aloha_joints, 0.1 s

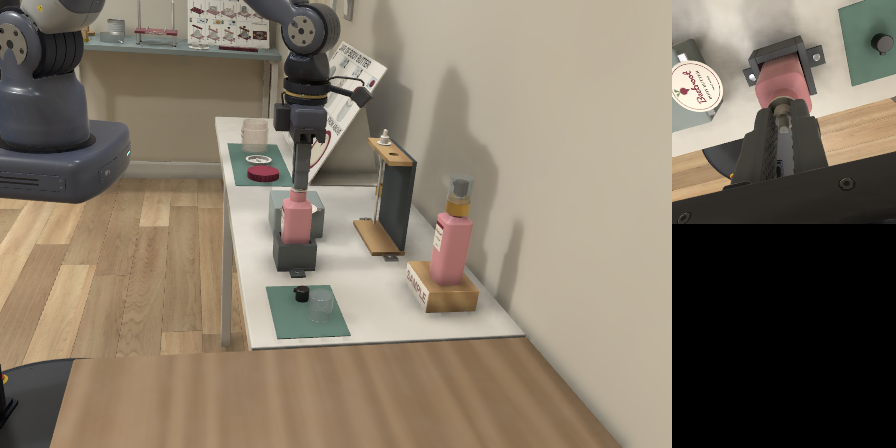R joints 20 43 81 0 56 -31, 518 -168 146, 0 0 -100, 19 -98 0, 14. Torso joints 539. Base. Camera 533 -1089 464, 5 92 -39, 100 -1 9
[0.351, 0.746, 1.417, -0.005, 0.979, -0.535, 0.12, 0.539, 0.000, 0.000, 0.000]

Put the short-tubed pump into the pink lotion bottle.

[0.351, 0.746, 1.420, -0.005, 0.977, -0.534, 0.23, 0.539, 0.000, 0.000, 0.000]
